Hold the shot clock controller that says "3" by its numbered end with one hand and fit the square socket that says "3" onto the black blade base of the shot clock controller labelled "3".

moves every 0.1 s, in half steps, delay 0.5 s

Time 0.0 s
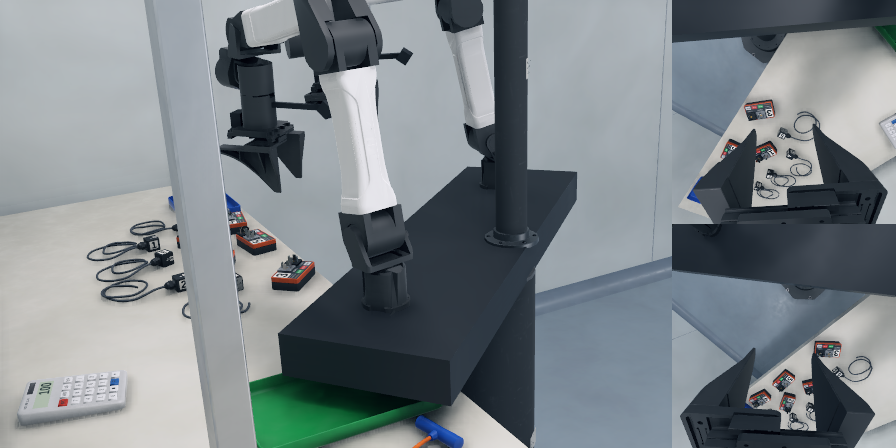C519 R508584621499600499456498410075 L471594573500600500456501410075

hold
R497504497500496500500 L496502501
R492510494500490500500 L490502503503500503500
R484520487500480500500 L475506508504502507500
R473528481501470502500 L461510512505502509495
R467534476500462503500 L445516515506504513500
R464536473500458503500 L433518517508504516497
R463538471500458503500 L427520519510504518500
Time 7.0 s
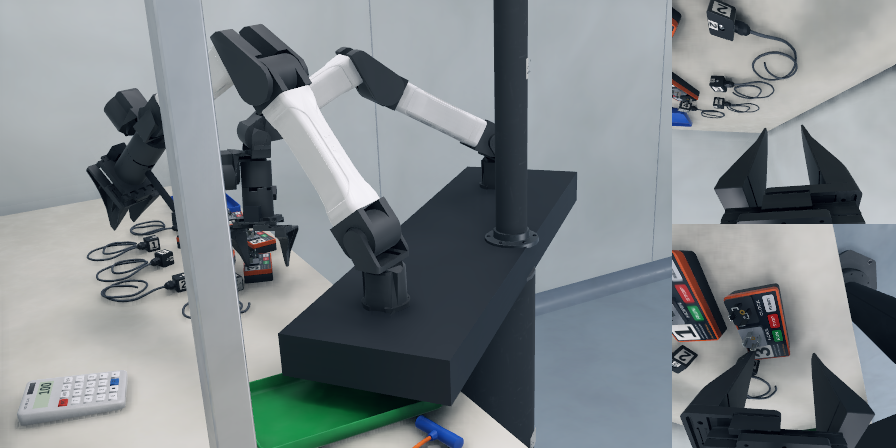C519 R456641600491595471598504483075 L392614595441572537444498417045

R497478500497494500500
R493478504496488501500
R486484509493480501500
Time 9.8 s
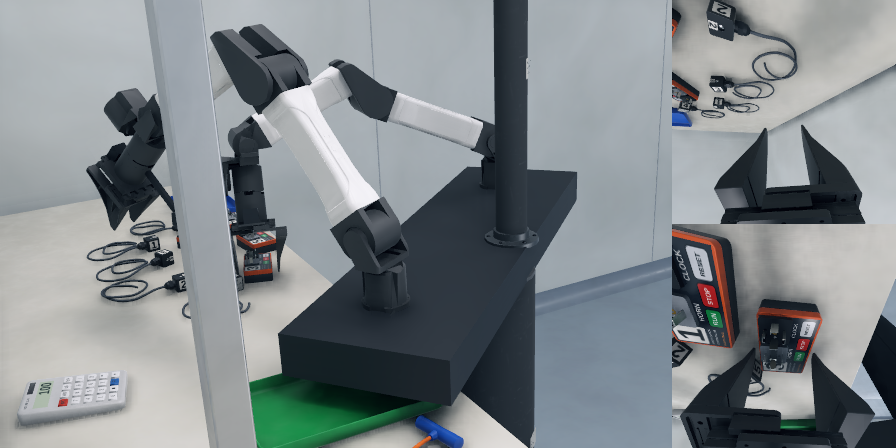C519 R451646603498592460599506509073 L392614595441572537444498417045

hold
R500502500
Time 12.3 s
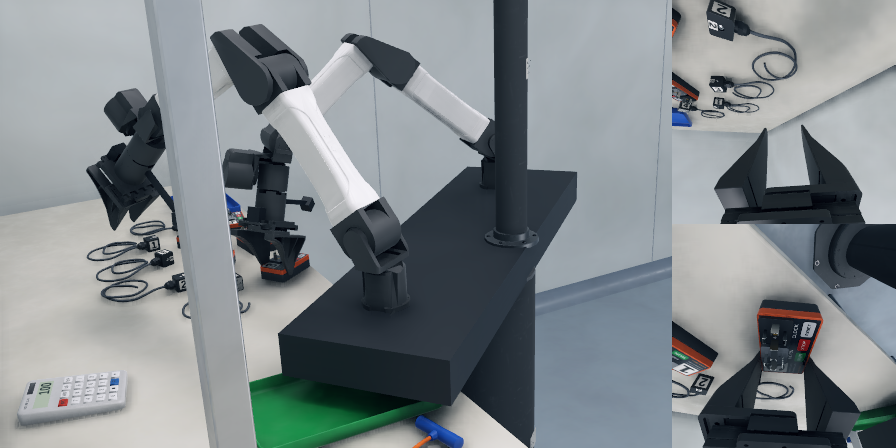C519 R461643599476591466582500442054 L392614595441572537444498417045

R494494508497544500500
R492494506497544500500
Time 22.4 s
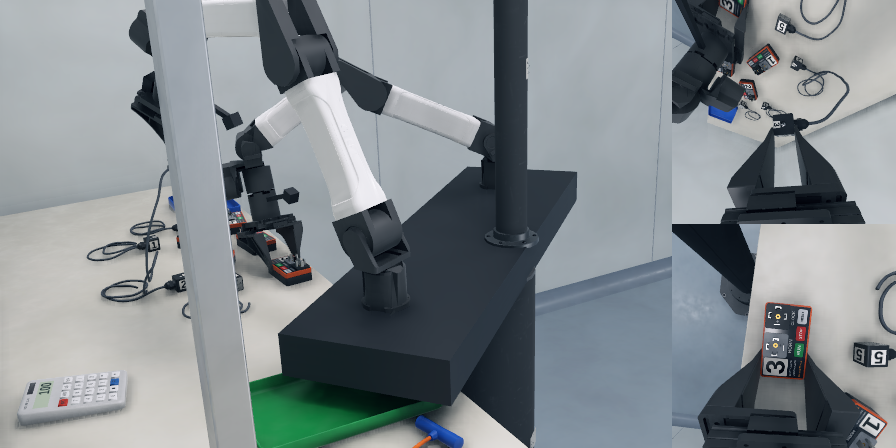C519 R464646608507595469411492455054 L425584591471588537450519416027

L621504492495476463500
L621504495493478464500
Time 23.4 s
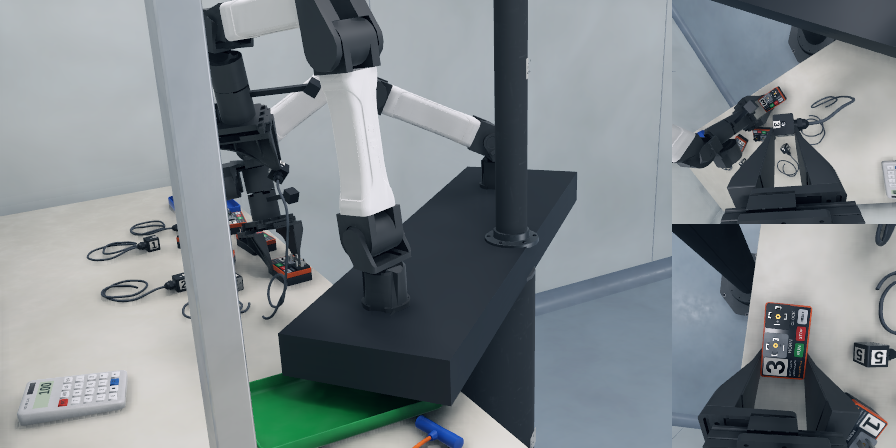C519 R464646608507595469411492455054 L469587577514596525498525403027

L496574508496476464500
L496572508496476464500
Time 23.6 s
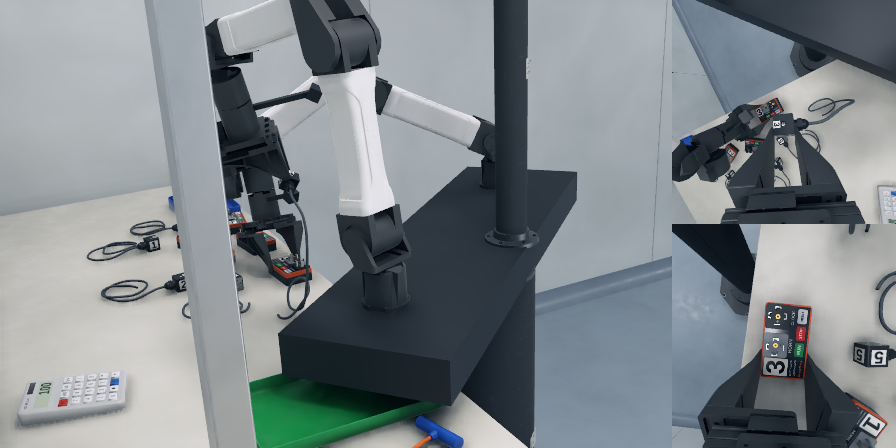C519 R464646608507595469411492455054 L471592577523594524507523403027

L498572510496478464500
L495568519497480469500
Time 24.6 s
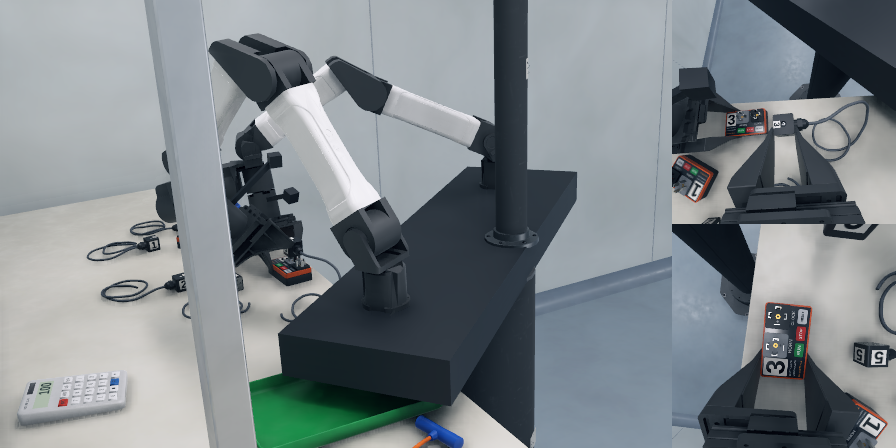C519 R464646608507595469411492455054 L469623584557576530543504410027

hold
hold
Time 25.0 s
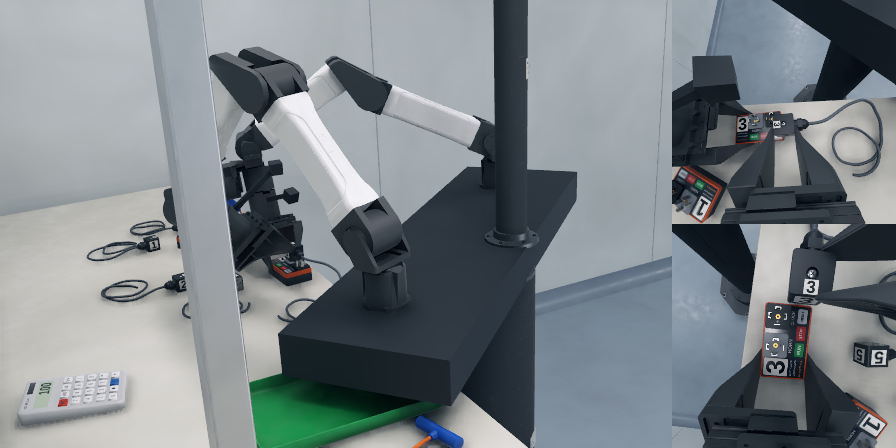C519 R464646608507595469411492455054 L469629594557576530543503410027

L507504520500498497500
L507506528499496496500
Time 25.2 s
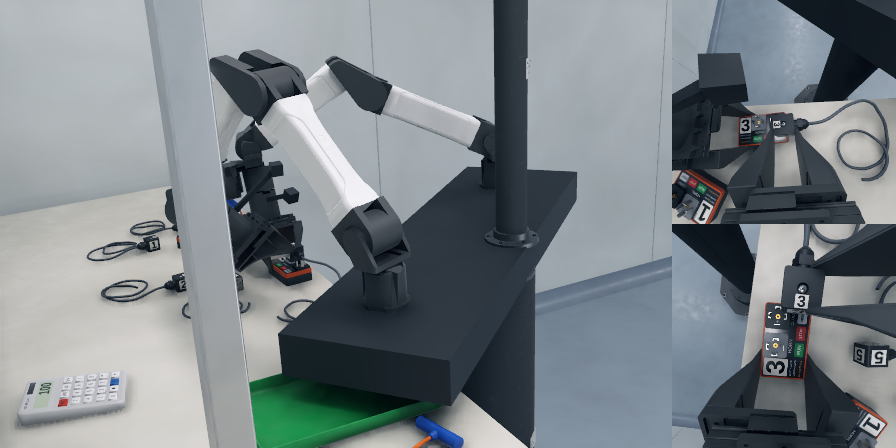C519 R464646608507595469411492455054 L469630595557577530543503410027

L509510526
L507510520
L502508512
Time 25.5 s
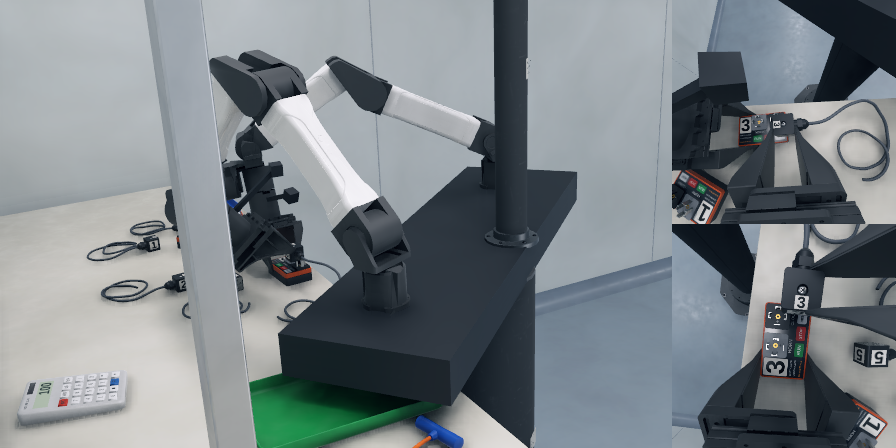C519 R464646608507595469411492455054 L469630596557577530543503410027

hold
L501500504
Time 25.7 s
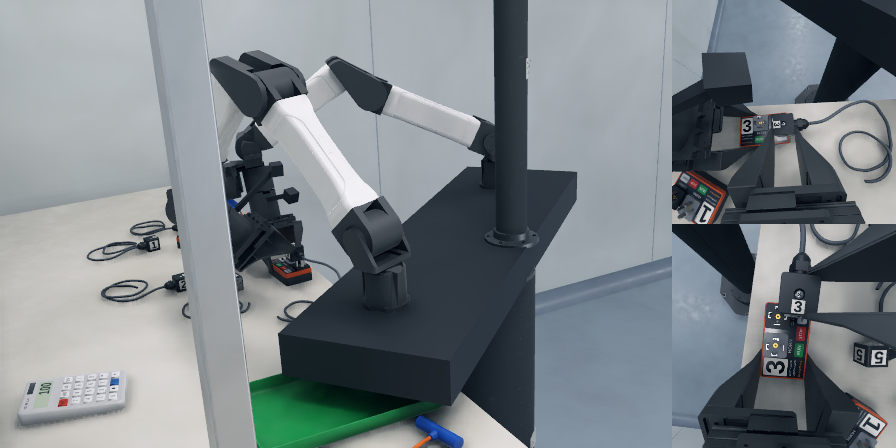C519 R464646608508595469411492455054 L469631597557576530543503410027

hold
hold
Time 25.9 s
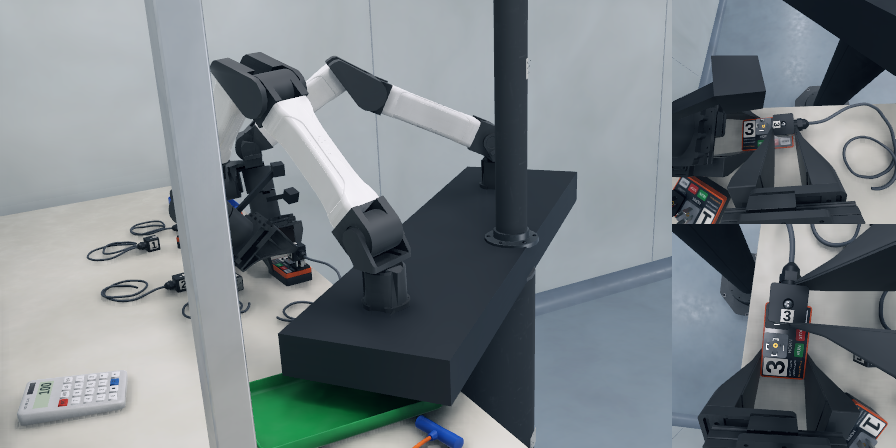C519 R464646608508595469411492455054 L470631599558576529544502410027

L501498504500498497500
L502498506
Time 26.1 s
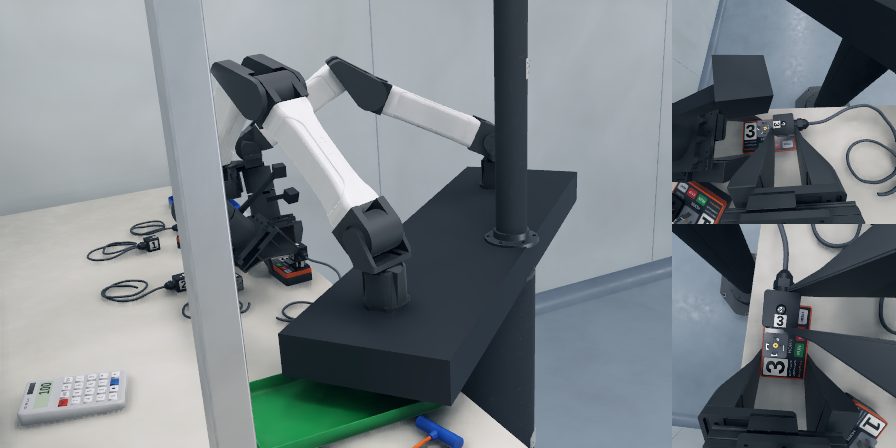C519 R464646608508595469411492455054 L470632600558576529544501410027

L504498507499498496500
L505498506
L505498506499500496500
L504500505
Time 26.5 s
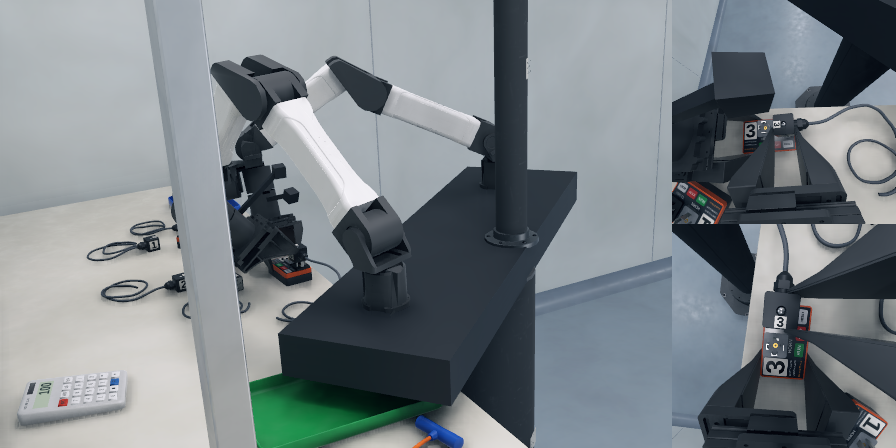C519 R464646608508595469411492455054 L470633600558576529544501410027

L503504503
L500508500499500498500
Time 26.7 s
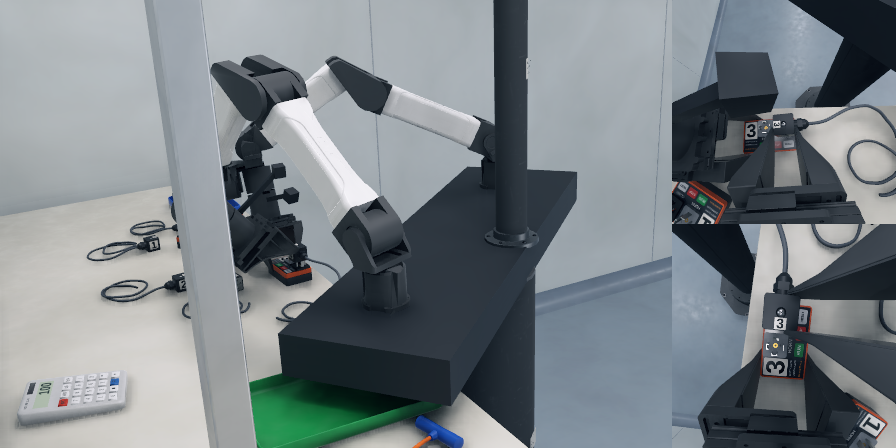C519 R464646608508595469411492455054 L470633601558576529544501410027

L498510501
L498510501500500503500
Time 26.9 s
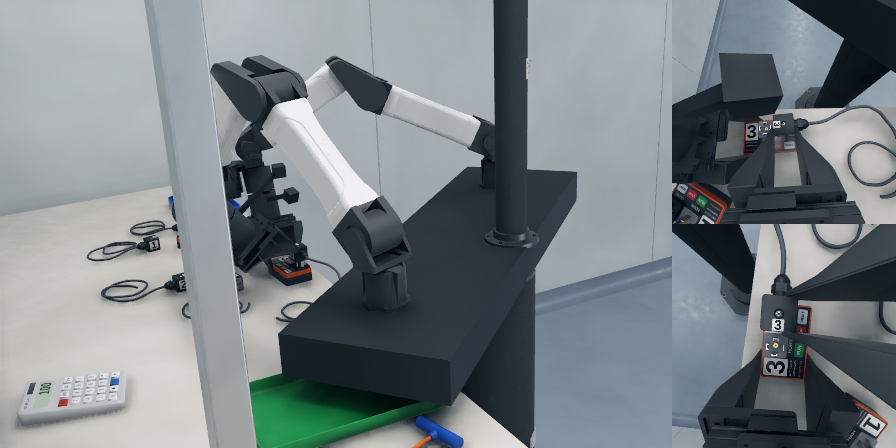C519 R464646608508595469411492455054 L470633601558576529544500410027

L498508501500500503500
hold
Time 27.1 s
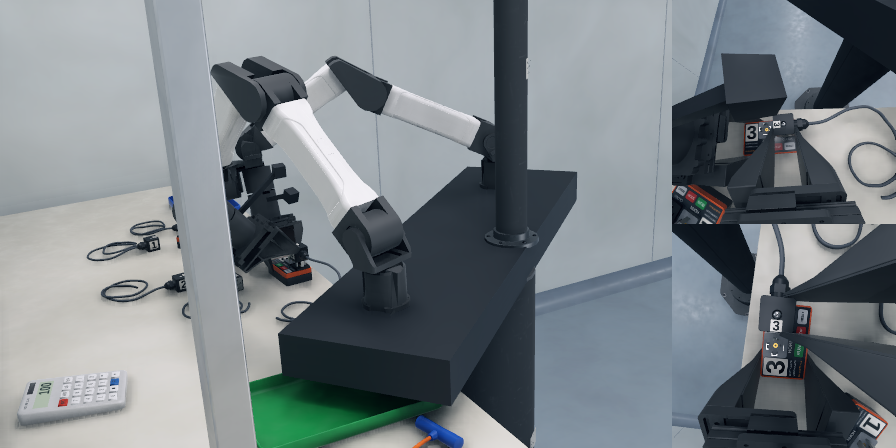C519 R464646608508595469411492455054 L470633601559576529544500410027

hold
L494512499498502504500
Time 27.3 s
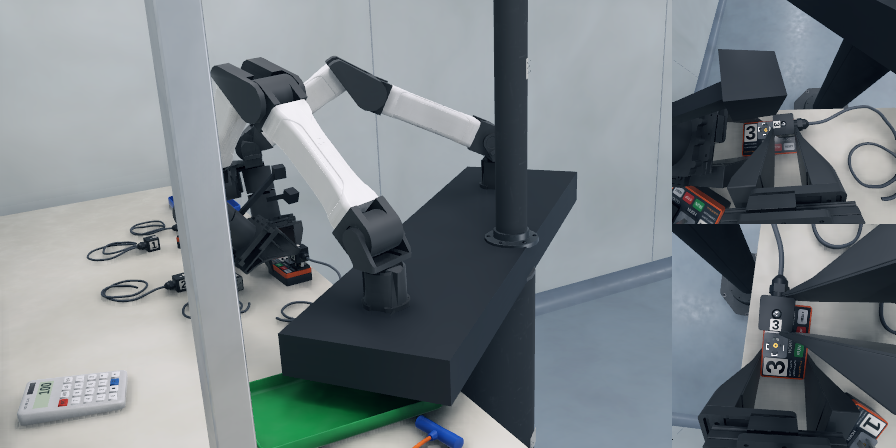C519 R464646608508595469411492455054 L470633601559575528544499410027

L492518496496502508500
L486530493495502512500
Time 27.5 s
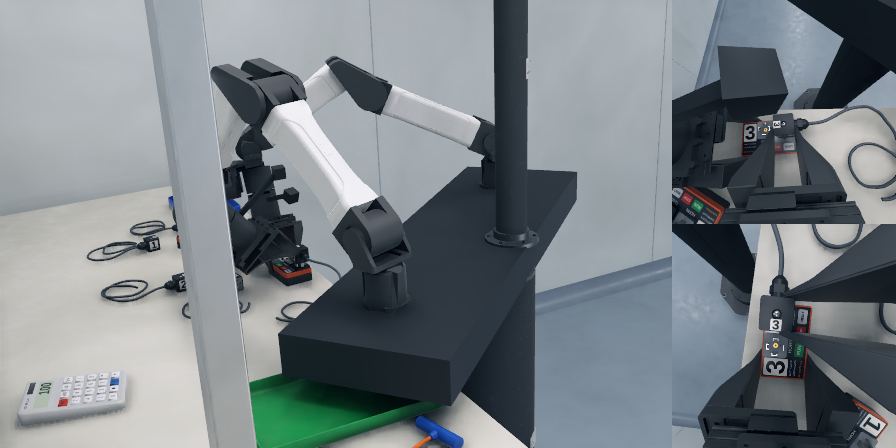C519 R464646608508595469411492455054 L470634601559575528544499410027

L480540488491504518500
L474550485490506522500
L468562480487508529500
L464572475484510534500
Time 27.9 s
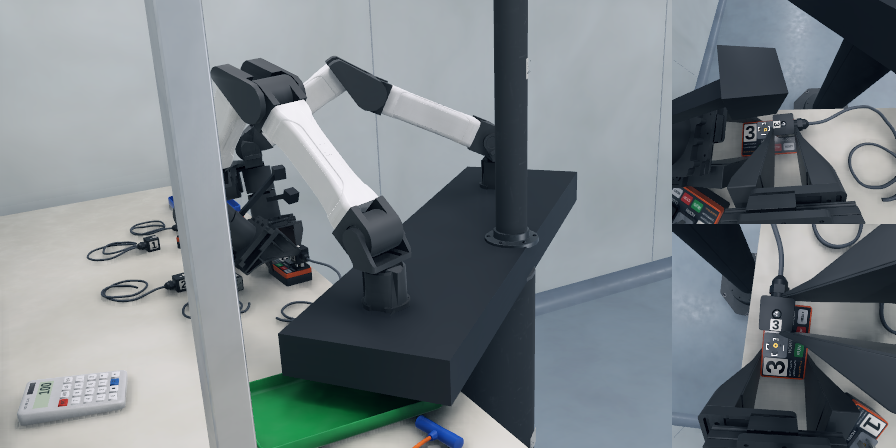C519 R464646608508595469411492455054 L470634601559575528544499410027

L458580475481510539500
L456584472481512542500
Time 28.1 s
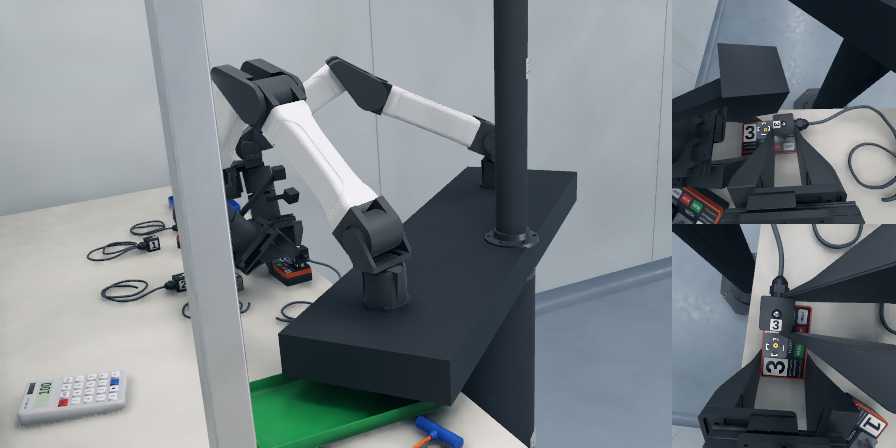C519 R464646608508595470411492455054 L470634601559576528544499410027

L452588470479512544500
hold
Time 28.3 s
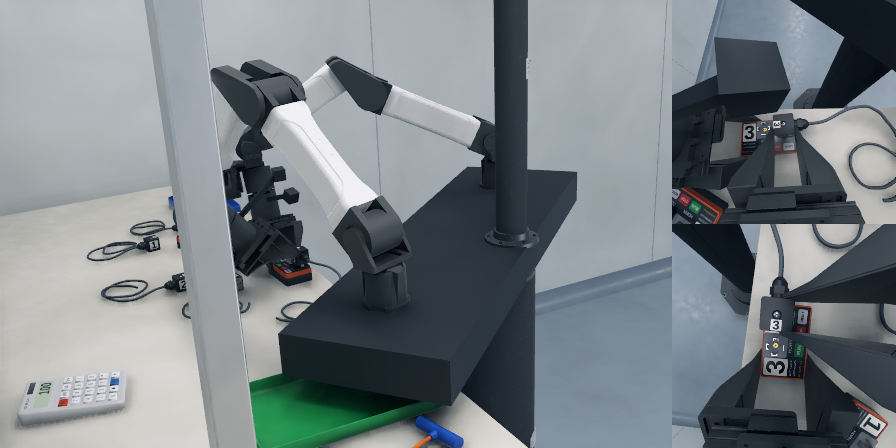C519 R464646608507595470411493455054 L470635601559576528544499410027

L453580472
L462564477484510534500
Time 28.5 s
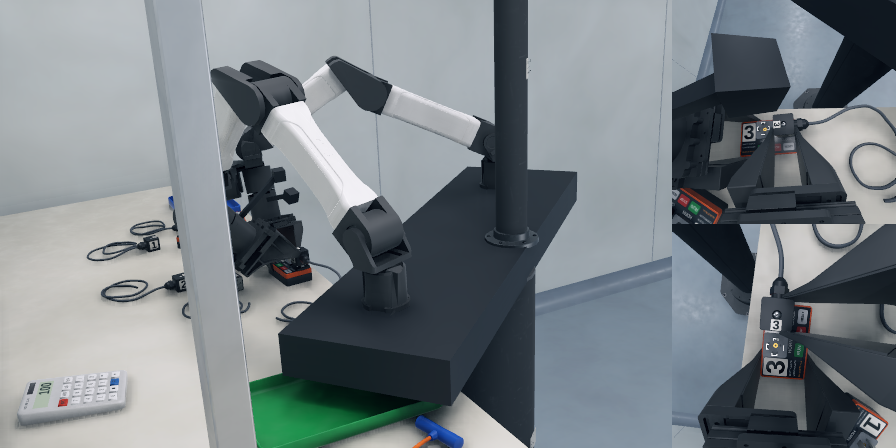C519 R464646608507595470411493455054 L470636601559576528544499410027

L473546483488506526500
L484528490493504516500
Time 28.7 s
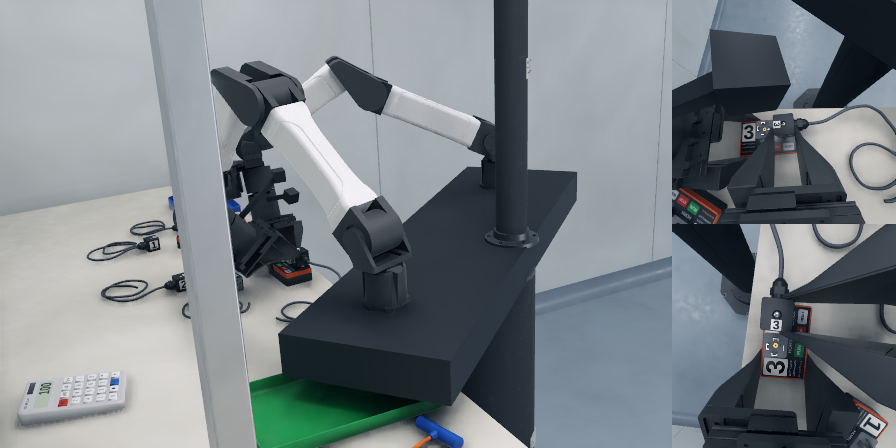C519 R464646608507595470411493455054 L470636601559576527544499410027

L492512496498502507500
L501496502502500499500
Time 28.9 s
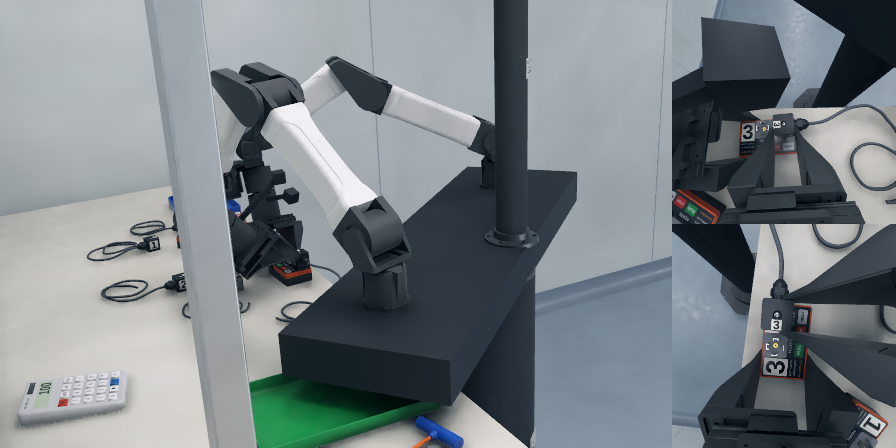C519 R464646608507595470411493455054 L470637601559576527544498410027

L508484506504498492500
L508484506
L507488505
L501496502502500499500
L497504500500500503500
L497504500
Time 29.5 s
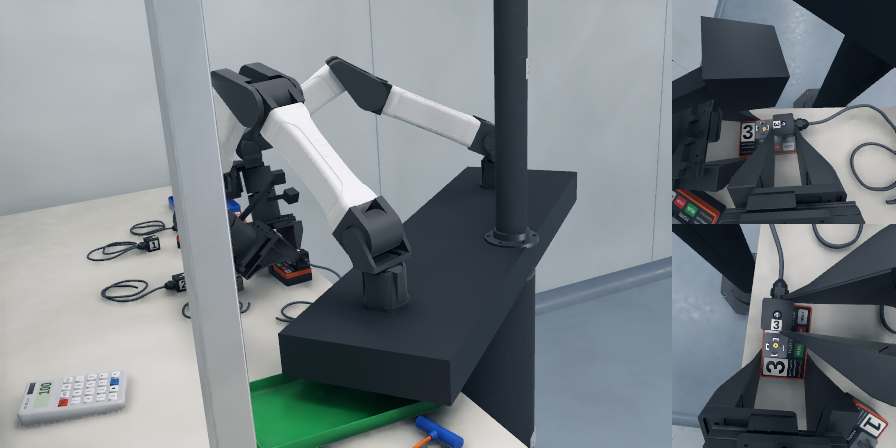C519 R464646608508595470411493455054 L470636601560575528544498410027

hold
hold
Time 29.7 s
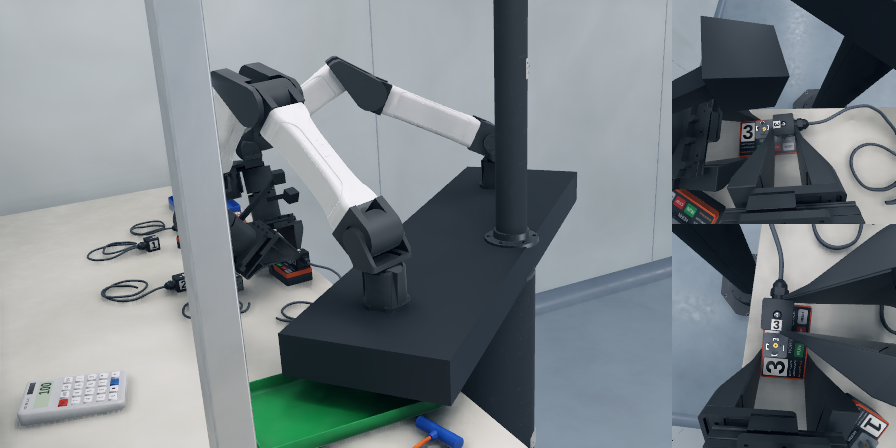C519 R464646608508595470411493455054 L470636601560575528544498410027

R500502497500498500521 L499502498500500503517
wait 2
L498502501
R501498502 L497498500
R500492503 L495490497
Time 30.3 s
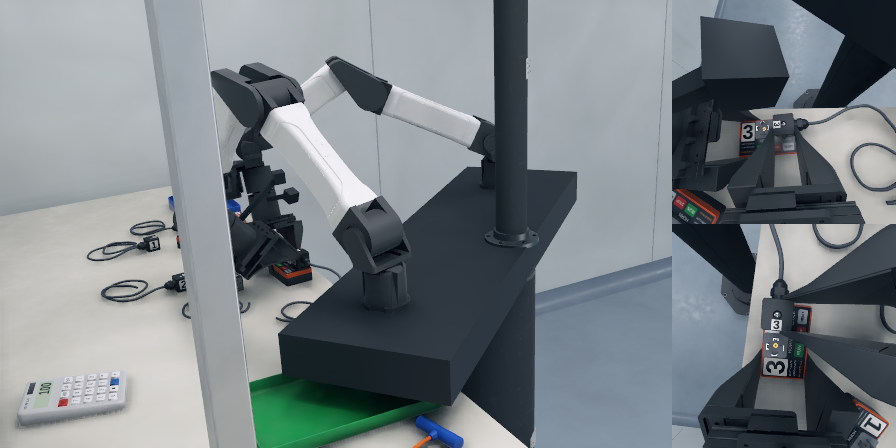C519 R464646608508595470411493455054 L470636601560575528544499410027

R500480503 L493478495
R498466507 L488464492
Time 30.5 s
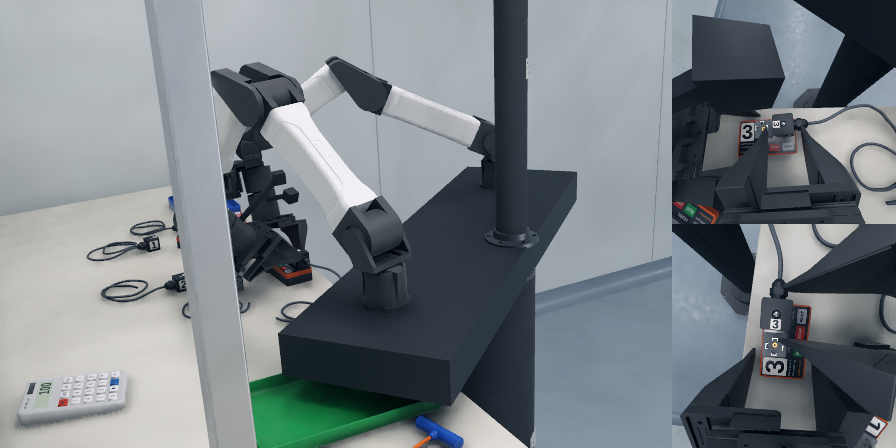C519 R464646608508595470411493454075 L470636601560575528544499410044

R498448507 L483448489
R495434507 L479432481500502500500
R495426504500500500500 L478422477
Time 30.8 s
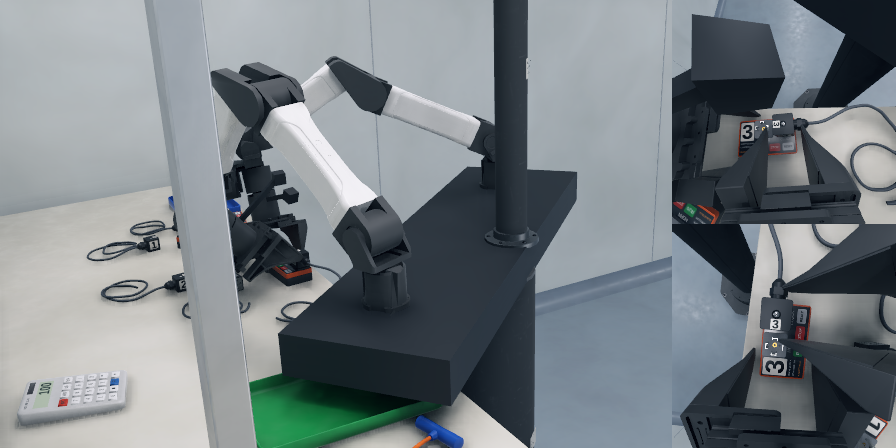C519 R464646608508595470411493455075 L470636601560575528544499410044

R497422503 L477416472500500497500
R500432503 L479424475
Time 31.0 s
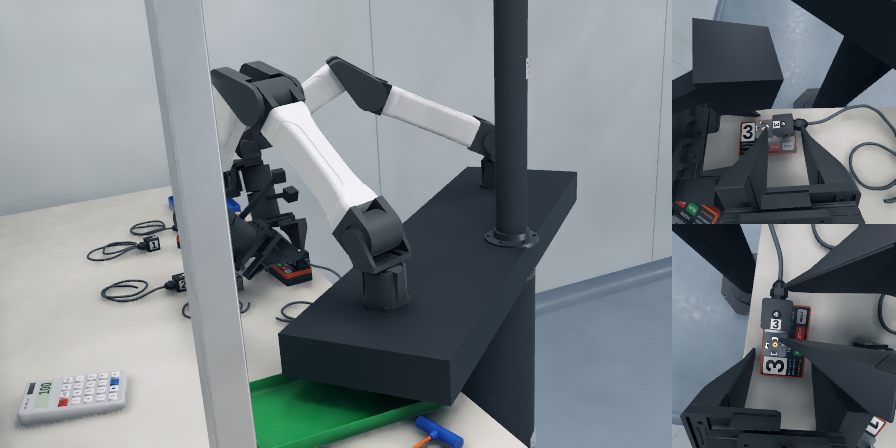C519 R464644608508595470411493454075 L470634601559575528544499410044

R501448502 L483440480
R501466502 L488460486
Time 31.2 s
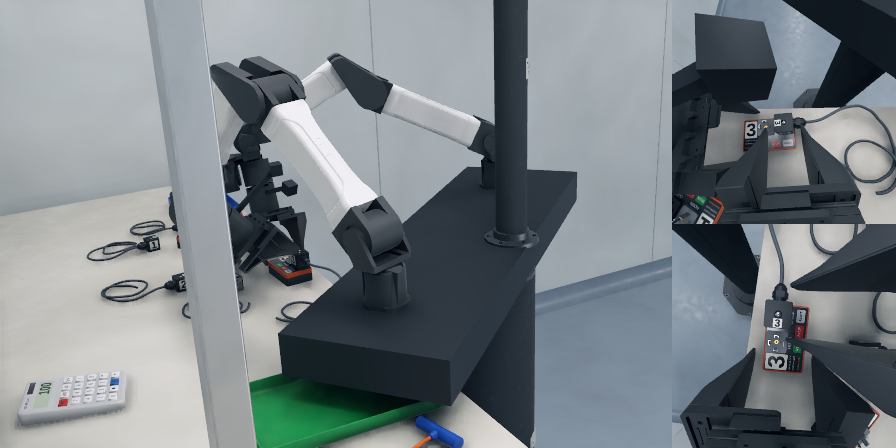C519 R464640609508595470411493454075 L468630600559575529545499410044

hold
hold
